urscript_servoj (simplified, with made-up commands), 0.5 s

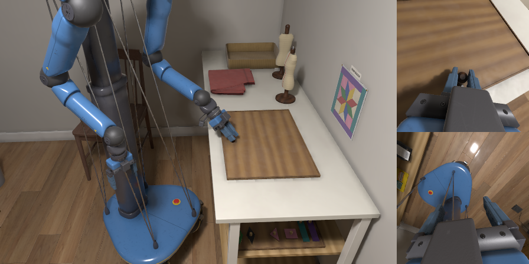R joints 2 -48 108 0 -60 13, 92 -216 772, 0 0 -100, -27 -96 0, 94. L joints -10 -26 100 -13 -30 18, 406 185 835, 71 -1 -70, -1 -100 1, 26. Torso joints 793. Base. Camera 839 -885 1683, -41 70 -58, 88 48 -3
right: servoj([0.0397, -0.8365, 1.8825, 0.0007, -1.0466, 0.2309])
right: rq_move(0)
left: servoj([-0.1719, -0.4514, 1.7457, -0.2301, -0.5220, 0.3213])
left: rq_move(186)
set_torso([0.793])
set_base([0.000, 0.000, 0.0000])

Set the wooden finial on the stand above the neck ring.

right: servoj([0.0401, -0.8346, 1.8823, 0.0007, -1.0491, 0.2305])
left: servoj([-0.0690, -0.4031, 1.8753, -0.1233, -0.7227, 0.1935])
left: rq_move(199)
set_base([0.000, 0.000, 0.0001])
